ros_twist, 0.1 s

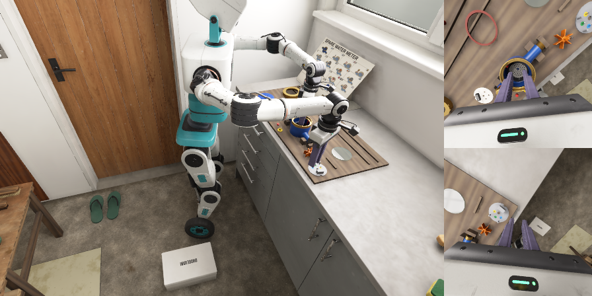R 490 -403 1025, 0 0 -100, -70 -72 0, 22. L 496 -96 997, 0 -1 -100, -31 -95 1, 27. Base. Camera 179 -1122 1719, -5 74 -67, 100 8 2

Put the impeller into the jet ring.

right_twist: {linear: {x: 0.039, y: 0.230, z: 0.006}, angular: {x: 0.01, y: 0.02, z: 0.09}}
right_gripper: {position: 0.022}
left_twist: {linear: {x: 0.020, y: 0.080, z: 0.110}, angular: {x: 0.00, y: -0.03, z: 0.09}}
left_gripper: {position: 0.027}
cmd_vel: {linear: {x: 0.000, y: 0.000}, angular: {z: 0.00}}
